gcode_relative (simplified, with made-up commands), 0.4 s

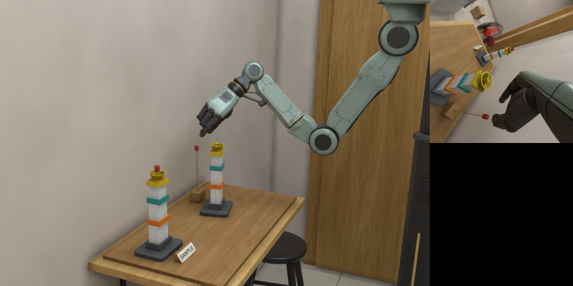R 559 379 285, 54 18 -82, -32 95 0, 17, tips 19 31 149, 20 82 150, 8 52 89, -13 49 80. Camera -685 1492 702, 71 -65 -27, -68 -74 1

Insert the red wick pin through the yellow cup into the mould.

G91 G1 X18.2 Y3.9 Z-20.0 A0.3 B0.2 C-1.3 S11.0
M100 (thumb) -0.7 3.3 0.1
M100 (index) -0.1 -0.8 0.1
M100 (middle) 0.1 0.0 0.8
M100 (ring) 0.0 -0.9 0.6
